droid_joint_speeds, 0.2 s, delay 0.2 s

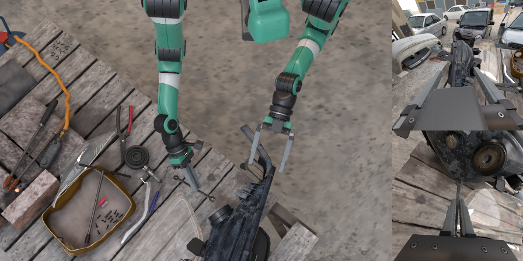R joints 4 -14 79 51 -34 71, 308 -117 871, 63 39 -68, 77 -46 45, 8. L joints -29 -32 127 -23 -32 25, 304 88 1083, 88 -25 -41, -28 -96 0, 80. Torso joints 474. Base. Camera 819 -130 2559, -39 1 -92, 0 100 1

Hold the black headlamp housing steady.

[0.26, -0.10, 0.13, 0.39, -0.12, -1.10, 1.00, 0.00, 0.00, 0.00, 0.00, 0.00, 0.00, 0.00, 0.000, 0.000, 0.000, 0.00]
